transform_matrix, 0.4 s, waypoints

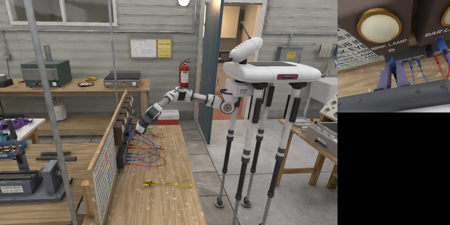R 937 205 241, 65 0 -76, -3 -100 -3, 12. Base. Camera 806 1383 889, -9 -92 -37, -100 9 1
matrix: 0.763 -0.035 0.646 0.937 -0.045 -0.999 -0.001 0.205 0.645 -0.029 -0.764 0.241; gripper: 0.012
base: 0.000 0.000 0.000

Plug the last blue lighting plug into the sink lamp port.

matrix: 0.769 -0.038 0.638 0.957 -0.047 -0.999 -0.002 0.203 0.638 -0.029 -0.770 0.240; gripper: 0.000
